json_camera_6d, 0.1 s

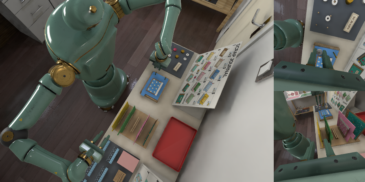R -167 230 756, 46 -54 70, 86 47 -20, 30. L 131 -149 917, 0 30 96, 86 48 -15, 19. Base. Camera 920, 0 -31 -95
{"right": {"position": [-0.167, 0.230, 0.756], "rotation": [0.222, -0.696, -0.683, 0.860, 0.470, -0.199], "gripper": 0.030}, "left": {"position": [0.131, -0.149, 0.917], "rotation": [0.506, -0.824, 0.253, 0.862, 0.483, -0.151], "gripper": 0.019}, "base": [0.000, 0.000, 0.000]}

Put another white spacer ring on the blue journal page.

{"right": {"position": [-0.167, 0.230, 0.756], "rotation": [0.222, -0.696, -0.683, 0.860, 0.470, -0.199], "gripper": 0.030}, "left": {"position": [0.128, -0.137, 0.915], "rotation": [0.505, -0.823, 0.261, 0.863, 0.481, -0.156], "gripper": 0.012}, "base": [0.000, 0.000, 0.000]}
